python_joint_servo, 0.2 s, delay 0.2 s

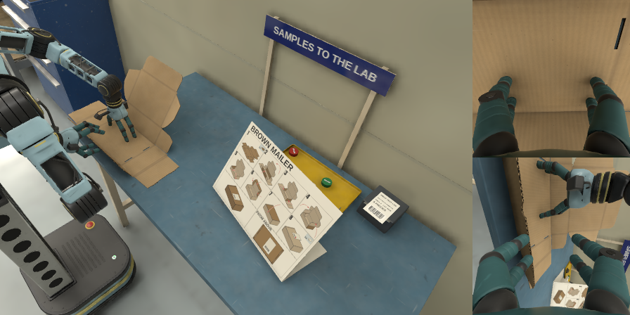R joints 7 33 -94 131 -55 -95 85, 270 -50 120, 86 4 -51, 51 2 86, 61, tips 19 -40 131, 19 38 131, -19 38 131, -19 -38 131. L joints 61 23 -95 89 62 -74 -18, 413 51 15, 0 0 -100, -1 100 0, 112, tips 18 66 131, 19 -66 131, -19 -66 131, -19 66 131. Torso joints 775. Base. Camera 18 -972 956, 51 45 -73, 71 -70 6
right.servo_j([0.129, 0.579, -1.642, 2.288, -0.954, -1.662, 1.476])
right.gripper.move(0.061)
right.move_thumb(0.019, -0.040, 0.131)
right.move_index(0.019, 0.038, 0.131)
right.move_middle(-0.019, 0.038, 0.131)
right.move_ring(-0.019, -0.038, 0.131)
left.servo_j([1.059, 0.402, -1.666, 1.562, 1.083, -1.287, -0.308])
left.gripper.move(0.112)
left.move_thumb(0.018, 0.066, 0.131)
left.move_index(0.019, -0.066, 0.131)
left.move_middle(-0.019, -0.066, 0.131)
left.move_ring(-0.019, 0.066, 0.131)
torso.move(0.775)
base.move(0.000, 0.000, 0.000)

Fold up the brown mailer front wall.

right.servo_j([0.121, 0.580, -1.649, 2.301, -0.968, -1.678, 1.466])
right.move_thumb(0.019, -0.039, 0.131)
right.move_ring(-0.019, -0.039, 0.131)
left.servo_j([1.051, 0.400, -1.673, 1.552, 1.077, -1.276, -0.316])
left.gripper.move(0.101)
left.move_thumb(0.018, 0.063, 0.132)
left.move_index(0.019, -0.062, 0.133)
left.move_middle(-0.019, -0.063, 0.132)
left.move_ring(-0.019, 0.065, 0.132)
